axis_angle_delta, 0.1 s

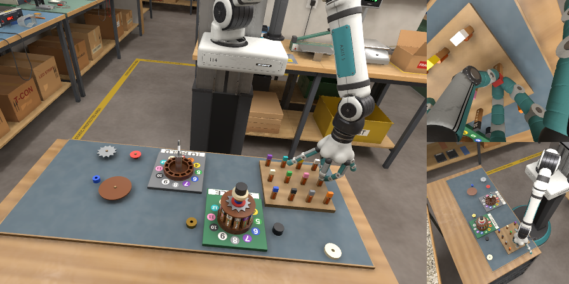R 469 347 72, 0 0 -100, 100 2 0, 6, tips 0 -11 146, 107 -35 134, 6 9 146, -6 9 146, -106 -34 136. Base. Camera 1102 -19 639, -80 0 -60, -6 99 8

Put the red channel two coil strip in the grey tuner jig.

position: 0.0 0.0 2.2; gripper: 0.0; thumb: 0.0 1.3 -0.8; index: -0.6 0.2 0.5; middle: -0.6 -0.9 -0.6; ring: 0.6 -0.9 -0.6; little: 0.6 0.2 0.5
base: 0.0 0.0 0.0
